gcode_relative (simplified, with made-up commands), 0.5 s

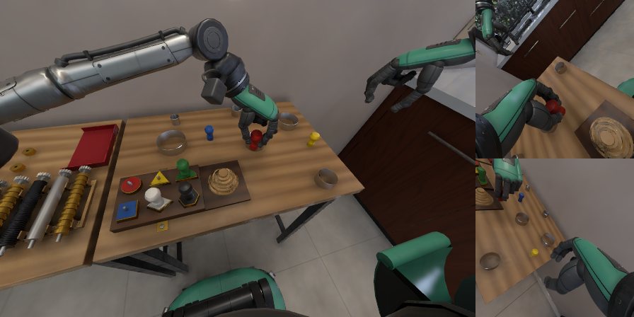R 415 -471 204, 0 0 -100, 86 51 1, 41, tips 15 19 124, 24 75 125, 6 75 125, -10 40 66, -22 39 60. L 431 -156 121, 1 0 -100, 25 97 0, 12, tips 15 -32 124, 24 -59 126, 6 -59 124, -10 -42 57, -22 -41 51. Base. Camera 171 -23 396, 60 -21 -77, -26 -96 6

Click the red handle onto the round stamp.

T1 G91 G1 X0.0 Y0.0 Z0.0 A0.0 B0.0 C0.0 S41.3
T2 G91 G1 X0.7 Y115.6 Z4.6 A0.0 B0.0 C0.0 S0.3
T2 M100 (ring) -0.9 -1.5 -1.1
T2 M100 (little) -0.6 -1.7 -1.7
